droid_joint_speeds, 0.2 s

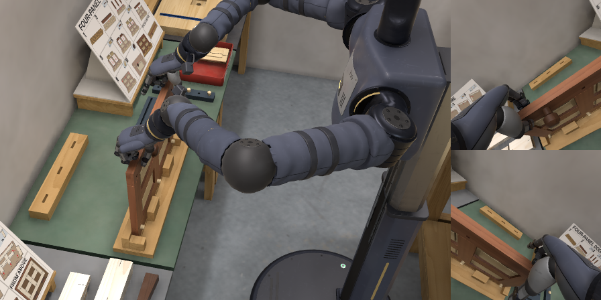R joints 80 36 -85 105 46 -81 76, 583 -115 1091, 0 0 -100, 100 -8 0, 70, tips 15 -12 123, 16 103 125, 6 44 73, -10 41 64, -21 39 59. L joints 105 37 -119 102 60 -53 75, 604 143 1092, 1 0 -100, -100 8 -1, 14, tips 15 -31 125, 24 -59 125, 6 -60 125, -10 -43 56, -22 -42 51. Torso joints 830. Camera 353 1106 2125, 3 -71 -71, -99 -9 5

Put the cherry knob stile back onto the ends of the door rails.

[0.00, 0.00, 0.01, 0.00, 0.01, 0.00, -0.01, 0.29, -0.003, 0.021, 0.004, -0.006, -0.017, 0.005, 0.000, 0.000, 0.000, 0.000, -0.005, 0.004, 0.000, 0.000, 0.000, 0.00, 0.00, 0.00, -0.01, 0.00, 0.00, 0.00, 1.00, -0.005, 0.016, 0.004, 0.000, 0.000, 0.000, 0.000, 0.000, 0.000, 0.000, 0.000, 0.000, 0.000, 0.000, 0.000, 0.000]
